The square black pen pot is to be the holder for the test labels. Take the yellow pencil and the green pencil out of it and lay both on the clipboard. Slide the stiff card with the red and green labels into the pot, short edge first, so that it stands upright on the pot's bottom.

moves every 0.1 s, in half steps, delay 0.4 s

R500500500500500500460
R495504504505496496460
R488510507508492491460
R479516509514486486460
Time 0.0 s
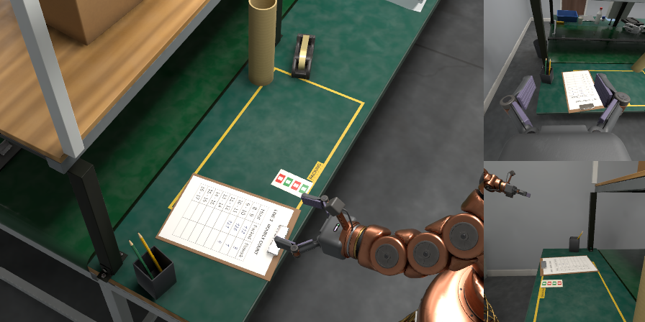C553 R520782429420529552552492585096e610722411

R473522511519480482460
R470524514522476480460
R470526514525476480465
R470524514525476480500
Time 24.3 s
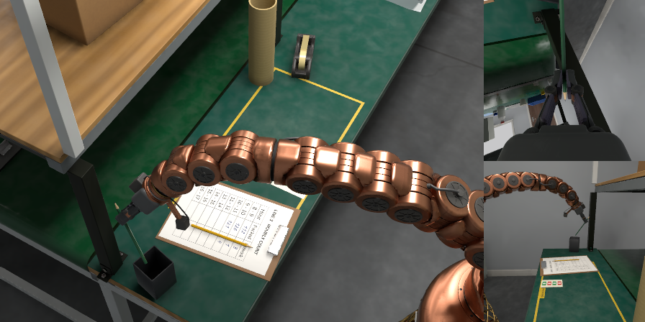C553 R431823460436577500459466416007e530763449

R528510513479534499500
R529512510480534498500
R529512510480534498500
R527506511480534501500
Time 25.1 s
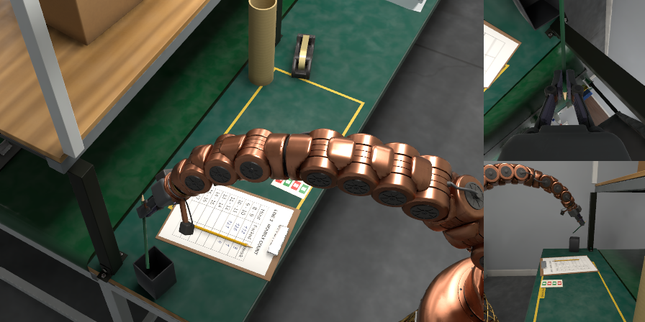C553 R443827465439579507426447458007e536756447

R529512510480534501500
R528512513480534501500
R528510513480534501500
R528512513482534499500
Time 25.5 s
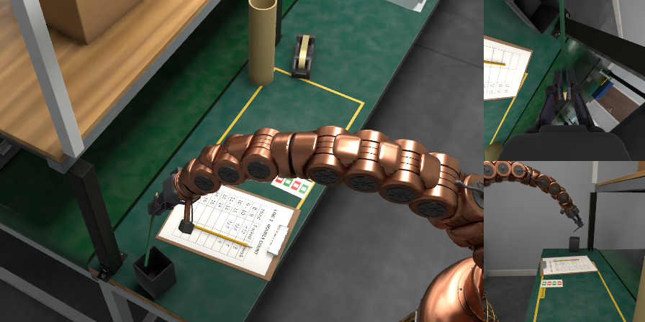C553 R448829467441580510420442486007e539754446

R529514510482534499500
R530516512480534501500
R530516512480534501500
R527516511480534501500
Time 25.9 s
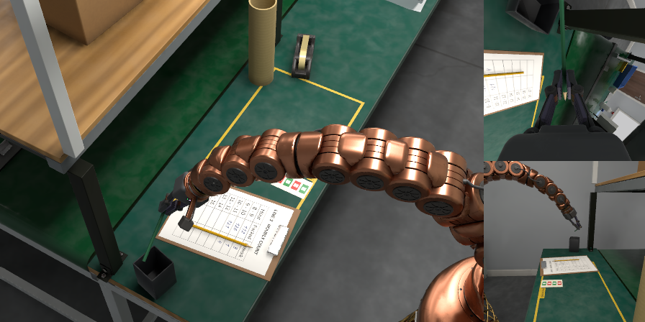C553 R454832470442581513420441514007e542752446

R527514511480534501500
R530514512480534501500
R531516513480534501500
R530516512480534501500
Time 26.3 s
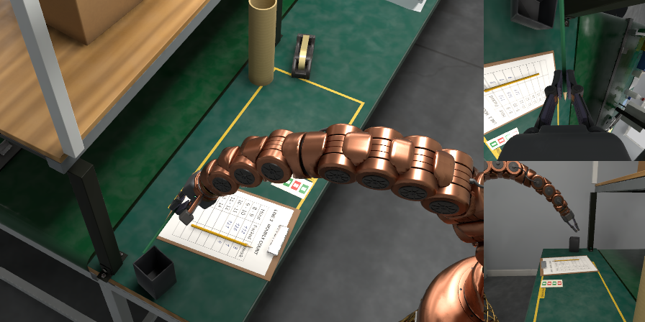C553 R460835472445582515426444538007e543752446

R528516513481534502500
R527516511483534501500
R530518512482534499500
R532520510482534499500
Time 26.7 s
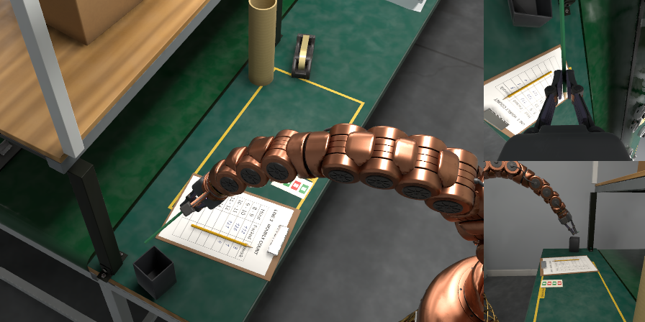C553 R467839474449584516441452565007e546752446

R531522513480536501500
R531522513480536501500
R531522513482534499500
R530520509483534501500
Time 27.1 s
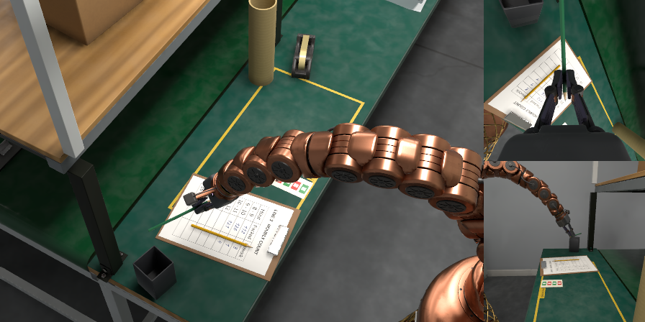C553 R473842477452586517460462583007e547752446

R530520512483536501500
R530520512483536501500
R531522513483536498500
R532522510483536498500
